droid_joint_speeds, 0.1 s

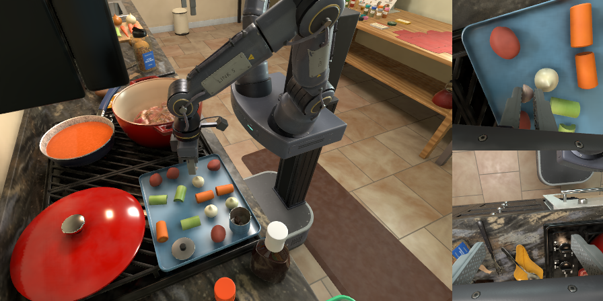R joints -4 -19 -6 98 -22 99 -6, 266 -345 302, 0 0 -100, 0 100 0, 110. L joints 5 28 5 101 -28 54 -4, 466 248 49, 0 0 -100, 35 94 0, 14. Torso joints 589. Base. Camera 575 742 575, -29 -67 -68, -92 40 0

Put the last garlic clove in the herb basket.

[0.00, 0.01, 0.00, 0.00, 0.00, 0.00, 0.00, 0.00, 0.42, -0.29, -0.06, 0.00, 0.11, 0.07, -0.60, 0.89, 0.000, 0.000, 0.000, 0.00]
